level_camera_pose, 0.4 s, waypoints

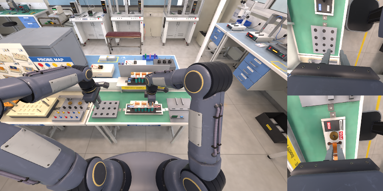R 50 601 436, 0 100 0, -1 0 -100, 12. L -272 510 367, 0 100 0, 0 0 -100, 30. Base. Head 0 50. Camera 697, 0 77 64, 100 0 0
R512650359500600500499500400012 L432628342500600500500500400030 B500500500 E500500

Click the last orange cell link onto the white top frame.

R513650359500600500500500400027
